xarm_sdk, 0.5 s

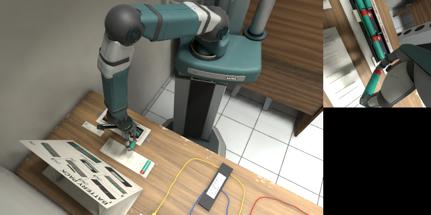R 351 -250 874, 46 19 -87, -89 1 -46, 39, tips 15 10 124, 15 85 126, 6 44 63. Base. Camera 756 -7 1832, -54 -14 -83, -22 98 -2
arm.set_servo_cartesian([350.8, -250.2, 874.4, -152.0, 9.9, -85.7])
arm.set_gripper_position(346)
arm.move_thumb(15.0, 10.3, 124.4)
arm.move_index(15.1, 84.6, 125.6)
arm.move_middle(6.4, 44.0, 63.4)
base.move(0.0, 0.0, 0.0)

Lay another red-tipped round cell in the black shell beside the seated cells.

arm.set_servo_cartesian([293.5, -287.4, 874.9, -141.1, -16.5, -62.6])
arm.set_gripper_position(216)
arm.move_thumb(16.0, 26.4, 123.3)
arm.move_index(16.3, 67.8, 124.5)
arm.move_middle(6.4, 44.8, 62.9)
